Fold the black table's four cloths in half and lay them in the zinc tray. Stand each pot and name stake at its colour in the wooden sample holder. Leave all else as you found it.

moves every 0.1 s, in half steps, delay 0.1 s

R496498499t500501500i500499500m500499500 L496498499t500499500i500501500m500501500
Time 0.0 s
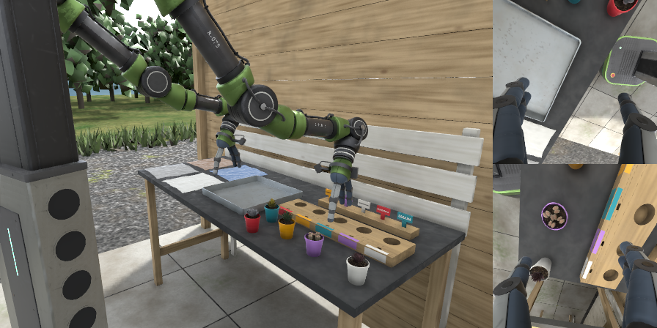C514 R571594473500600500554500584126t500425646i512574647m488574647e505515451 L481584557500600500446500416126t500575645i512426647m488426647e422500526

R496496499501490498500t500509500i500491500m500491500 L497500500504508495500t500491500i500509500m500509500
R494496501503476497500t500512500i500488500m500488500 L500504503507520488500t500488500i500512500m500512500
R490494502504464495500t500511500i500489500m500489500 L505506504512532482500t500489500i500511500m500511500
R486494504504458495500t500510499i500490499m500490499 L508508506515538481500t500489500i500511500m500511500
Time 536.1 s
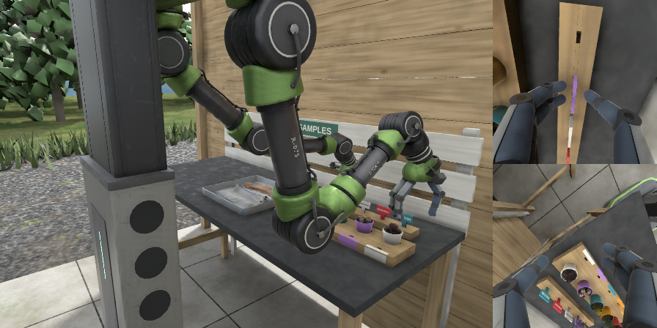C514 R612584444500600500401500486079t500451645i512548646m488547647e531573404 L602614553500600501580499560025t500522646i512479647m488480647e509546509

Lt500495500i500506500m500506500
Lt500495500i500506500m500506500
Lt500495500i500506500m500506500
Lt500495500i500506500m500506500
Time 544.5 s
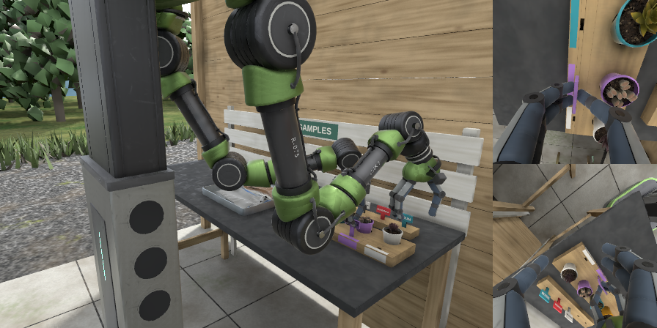C514 R612584444500600500401500486079t500451645i512548646m488547647e531573404 L586610485495600497581506558000t500510645i512493647m488493647e489565480

L497508501
L497508501
L496508499
L496508499
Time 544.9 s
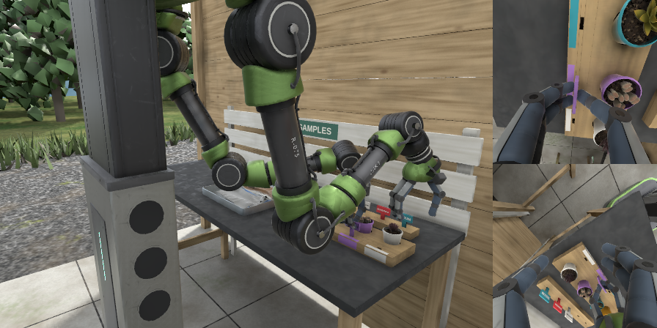C514 R612584444500600500401500486079t500451645i512548646m488547647e531573404 L586611485495600497581506558000t500510645i512493647m488493647e489565480

L498510499
L498510499
L498508499
L497506501
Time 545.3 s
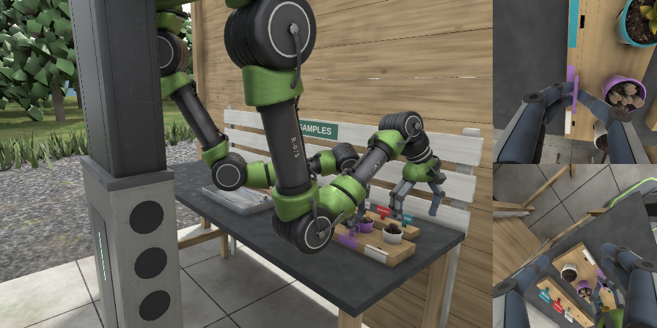C514 R612584444500600500401500486079t500451645i512548646m488547647e531573404 L586613485495600497581506558000t500510645i512493647m488493647e488565480

L497504501
hold
hold
Lt500495498i500506497m500506497
Lt500501500i500501500m500501500
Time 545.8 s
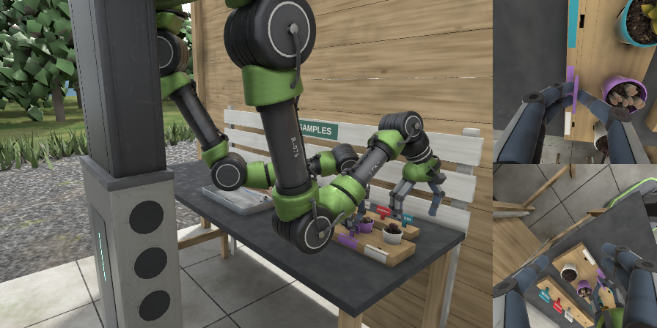C514 R612584444500600500401500486079t500451645i512548646m488547647e531573404 L586613485495600497581506558000t500510645i512493647m488493647e488566480

Lt500501500i500498500m500498500
Lt500502500i500497500m500497500
Lt500503500i500496500m500496500
Lt500505500i500494500m500493500
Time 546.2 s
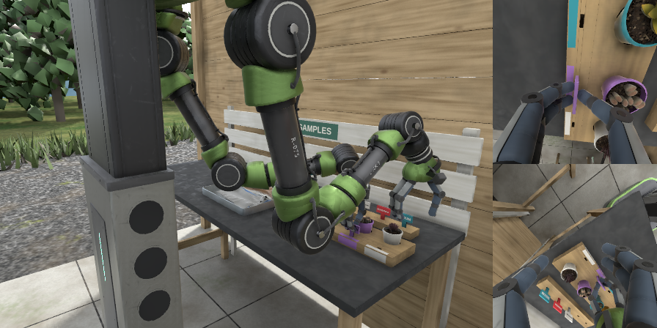C514 R612584444500600500401500486079t500451645i512548646m488547647e531573404 L586614485495600497581506558004t500512645i512491647m488491647e488566480

Lm500495500
Lt500502500
hold
hold
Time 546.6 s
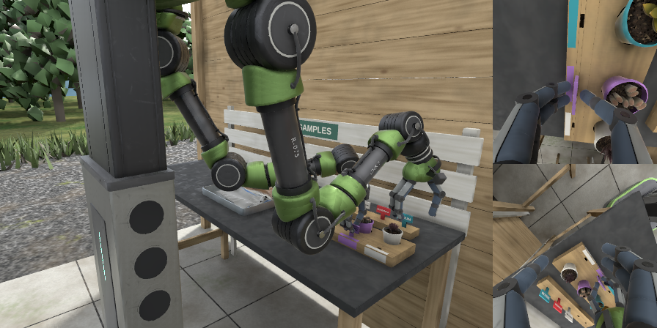C514 R612584444500600500401500486079t500451645i512548646m488547647e531573404 L586614485495600497581506558013t500516645i512485647m488486647e488566480

L496496499
L494492498
L494484498
L494474498
